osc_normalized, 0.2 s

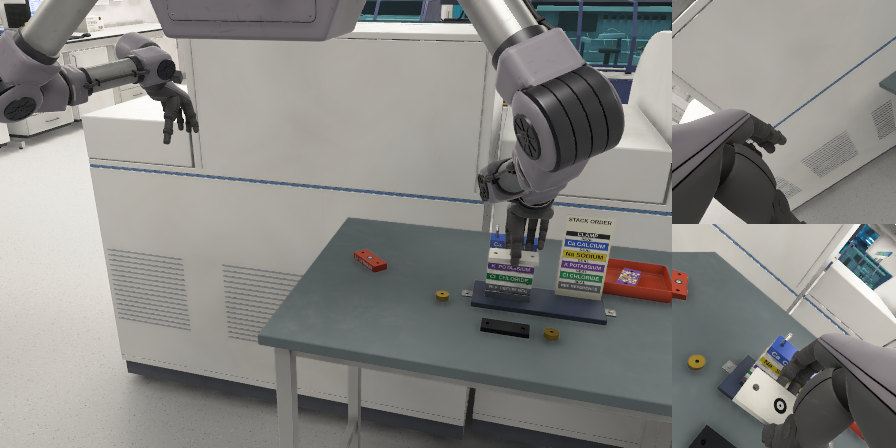R 230 -386 147, 0 0 -100, 100 5 0, 39, tips 15 19 125, 23 74 126, 5 73 126, -13 72 122, -32 67 110. L 397 395 289, 0 0 -100, -100 0 0, 96, tips 15 12 123, 26 -105 124, 5 -106 125, -16 -106 122, -40 -102 103. Base. Camera -837 -344 628, 89 26 -38, 27 -96 -1

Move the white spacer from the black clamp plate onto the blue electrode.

[0.204, -0.002, 0.187, 0.000, 0.000, 0.000, 0.50, 0.000, -0.017, 0.001, 0.006, 0.011, 0.001, 0.000, 0.011, 0.001, 0.000, 0.000, 0.000, 0.000, 0.000, 0.000, 0.000, 0.000, 0.000, 0.000, 0.000, 0.000, -1.00, 0.000, 0.000, 0.000, 0.000, 0.000, 0.000, 0.000, 0.000, 0.000, 0.000, 0.000, 0.000, 0.000, 0.000, 0.000, 0.000, 0.000, 0.000]
